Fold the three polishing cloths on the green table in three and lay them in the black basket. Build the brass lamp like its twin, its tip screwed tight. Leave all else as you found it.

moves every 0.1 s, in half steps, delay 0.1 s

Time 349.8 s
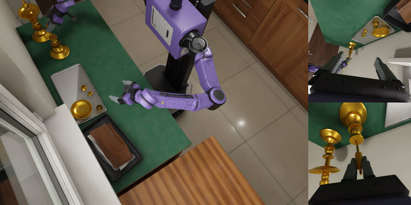C566 R368780486438575477534499406020e443731571 L472770387434558547442500418093e589758372

R502542501
R500542500
R500534500
R500526500
R502514501
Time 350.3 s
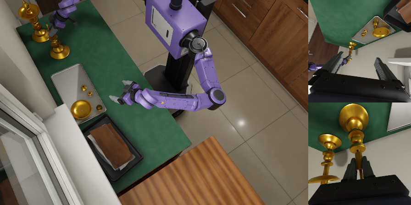C566 R368789486438575477534499406020e442734571 L472770387434558547442500418093e589758372

hold
hold
R500500500500500500516
hold
hold
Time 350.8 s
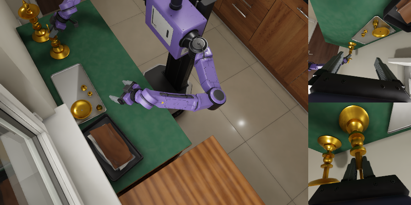C566 R368791486438575477534499406024e442735571 L472770387434558547442500418093e589758372

hold
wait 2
R516496508
R534492516501500503500
R557486526e519504546
R570486526e520510552
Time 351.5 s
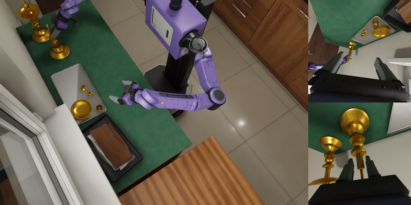C566 R371790488437574477534500406036e443735573 L472770387434558547442500418093e589758372

R569488519495504497500
R561494505489508494497
R556500484480514491500
R557506465473518488500
R564508443467520485500
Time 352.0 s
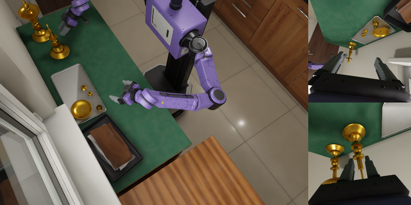C566 R385788489438574475529491405033e446737582 L472770387434558547442500418093e590758372

R570510428466520484496
R576512413463520485500
R579514406463522485500
R580516397463522485500
R580516393465520486497e472500420
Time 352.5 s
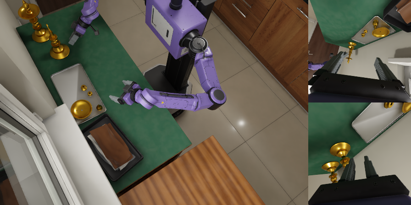C566 R401791472441573465510464407029e443736575 L472770387434558547442500418093e590758372

R576518391465520486500e473508411
R573518392465520486500
R567520395465520486500
R561522399465520486497
R558526399468518488500
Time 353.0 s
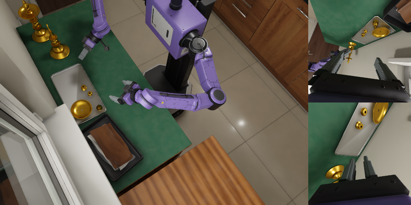C566 R417795448442568456491441420023e438736555 L472770387434558547442500418093e589758372

R556532399470516489500
R556540394472516489500e500542394
R555546391472516489497e507552388
R555550393473516488500e515558390
R553552397472516489500e522560399
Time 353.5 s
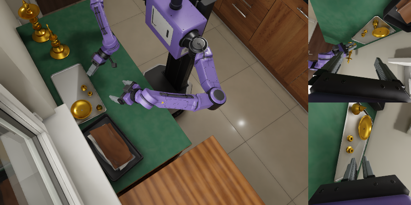C566 R429803425442563449475426437020e437743532 L472769387434558547442500418093e589758372

R545552406472516489500
R537550418472514489500
R524546438475514491500
R513540455479512493497
R500536466487508495500
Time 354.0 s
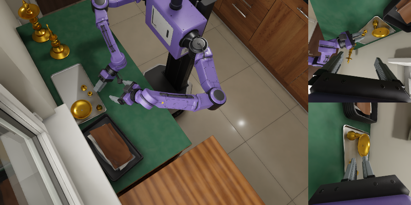C566 R438814407440558444462418456020e442756513 L472770387434558547442500418093e590758372

R490532472
R480530474
R474528473
R465526472
R462524473
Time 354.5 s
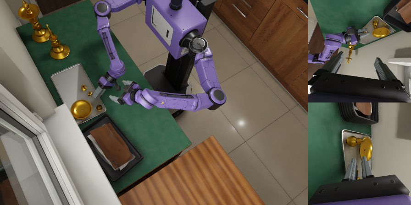C566 R435821400440556443460417461017e446762508 L472770387434558547442500418093e590758372

R465518477
R473514483
hold
R493502496
hold
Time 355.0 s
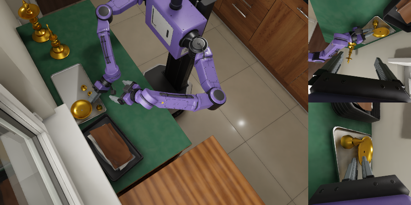C566 R429824396440556443460417461017e448766505 L472770387434558547442500418093e590758372

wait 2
R498502499
R495504497
R494506494
R492506494498500499500
R493508492
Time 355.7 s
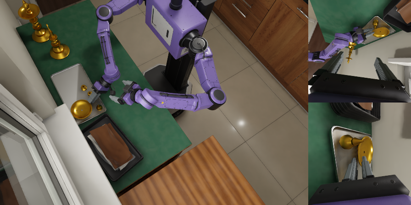C566 R428825395440556443460417461017e448767505 L472770387434558547442500418093e590758372

R491506491
R493506492
R493504492
R494506494
R494504494
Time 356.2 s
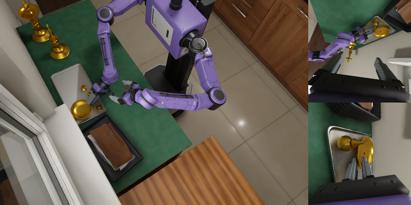C566 R426827393440556443460417461017e449768504 L472770387434558547442500418093e590758372

R493504496
R494502494
R494502494
R494502494
R494500494
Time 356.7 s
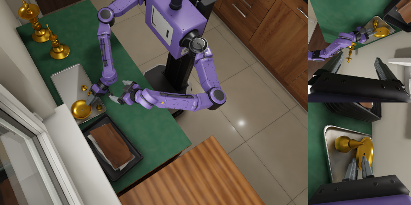C566 R425827392440556443460417461017e450769503 L472770387434558547442500418093e590758372

R496500495
hold
R496498498
hold
hold
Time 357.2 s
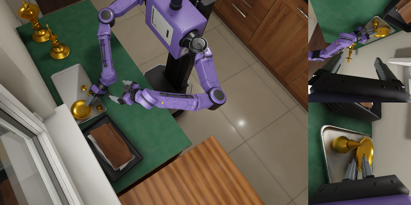C566 R424828391440556443460417461018e451769502 L472770387434558547442500418093e590758372

hold
R500502500
R500504500
R499504497
R497504496
hold
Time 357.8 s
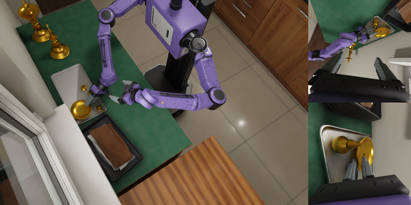C566 R424828391440556443460417461017e451770502 L472769387433558547442500418093e590758372

hold
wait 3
R497504496497500501483
hold
hold
R500496500500500500500
